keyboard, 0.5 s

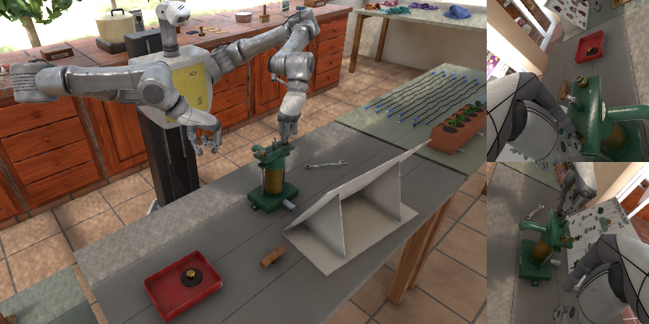R -118 500 788, 0 100 0, 98 0 18, 11, tips 15 31 134, 16 70 135, 7 47 80, -11 43 71. L 121 541 912, 1 100 0, 33 0 94, 1, tips 16 -37 134, 17 -61 136, 7 -48 68, -11 -46 60. Base. Camera 765, -2 57 82, 100 3 0

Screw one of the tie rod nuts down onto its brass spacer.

L> d1 e55 x1 thumb -1 0 0 index 0 1 0
